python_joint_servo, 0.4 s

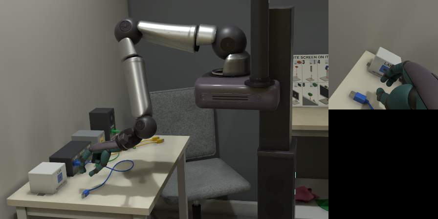R joints -6 82 32 111 15 -73 -20, 469 266 64, 31 22 -92, 94 4 33, 17, tips 21 52 119, 21 84 125, 4 84 125, -9 33 68, -20 33 62. Torso joints 844. Base. Camera -227 1430 615, 34 -91 -25, -94 -33 -5
arm.servo_j([-0.111, 1.434, 0.558, 1.944, 0.265, -1.279, -0.343])
arm.gripper.move(0.017)
arm.move_thumb(0.021, 0.052, 0.119)
arm.move_index(0.021, 0.084, 0.125)
arm.move_middle(0.004, 0.084, 0.125)
arm.move_ring(-0.009, 0.033, 0.068)
arm.move_little(-0.020, 0.033, 0.062)
torso.move(0.844)
base.move(0.000, 0.000, 0.000)

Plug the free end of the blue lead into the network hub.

arm.servo_j([-0.105, 1.442, 0.548, 1.937, 0.233, -1.261, -0.347])
arm.move_index(0.021, 0.084, 0.126)
arm.move_ring(-0.010, 0.033, 0.067)
arm.move_little(-0.019, 0.034, 0.062)
